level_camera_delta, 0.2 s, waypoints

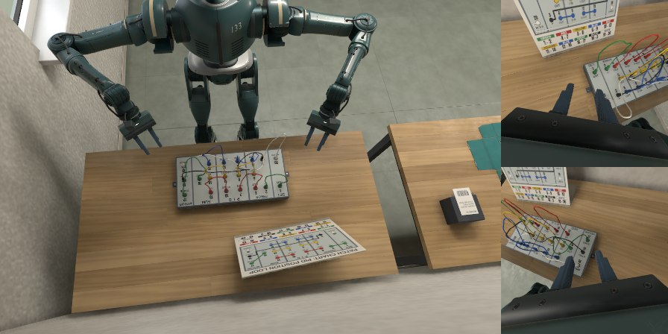R -310 958 416, 38 77 -50, -80 0 -60, 40. L 281 998 455, -26 77 -58, -91 1 41, 40. Base. Camera 1243, 4 94 34, 100 -4 0

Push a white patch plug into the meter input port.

R479500494501501501500 L500500500 B500500500
